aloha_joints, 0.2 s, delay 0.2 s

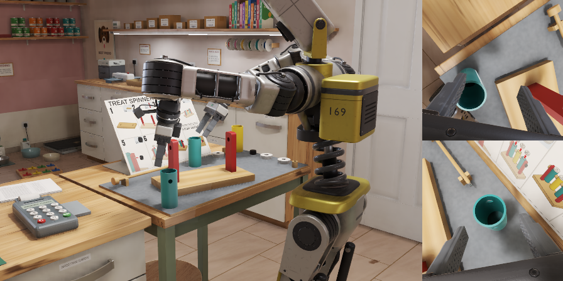R joints 108 44 -128 92 -61 33 -25, 550 -165 1001, 33 47 -82, 81 -58 -1, 70. L joints 115 64 -121 126 80 -67 97, 409 245 1018, 28 -3 -96, 53 -83 19, 70. Torso joints 474. Base. Camera -492 1272 1390, 56 -80 -23, -82 -57 -1
[2.005, 1.112, -2.106, 2.195, 1.401, -1.177, 1.692, 0.64, 1.891, 0.768, -2.229, 1.598, -1.057, 0.569, -0.437, 0.64, 0.474, 0.000, 0.000, 0.000]

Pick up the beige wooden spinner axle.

[1.997, 1.045, -2.078, 2.099, 1.687, -1.348, 1.860, 0.64, 1.891, 0.769, -2.228, 1.598, -1.056, 0.570, -0.438, 0.64, 0.474, 0.000, 0.000, 0.000]
